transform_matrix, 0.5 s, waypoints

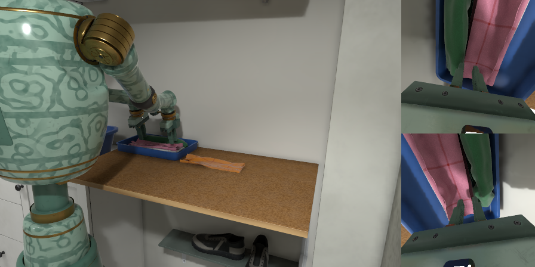R 616 -82 53, 28 1 -96, 96 -1 28, 20. L 615 94 51, 28 -1 -96, -96 1 -28, 20. Base. Camera -568 -774 440, 88 41 -25, 42 -91 1
right matrix: 0.003 0.961 0.277 0.616 1.000 -0.005 0.008 -0.082 0.010 0.277 -0.961 0.053; gripper: 0.020
left matrix: -0.013 -0.960 0.279 0.615 -1.000 0.012 -0.006 0.094 0.003 -0.279 -0.960 0.051; gripper: 0.020
base: 0.000 0.000 0.000

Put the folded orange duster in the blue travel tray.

right matrix: -0.003 0.998 0.058 0.536 1.000 0.003 0.005 -0.082 0.005 0.058 -0.998 0.124
left matrix: -0.011 -0.999 0.053 0.536 -1.000 0.011 -0.005 0.095 0.005 -0.054 -0.999 0.123
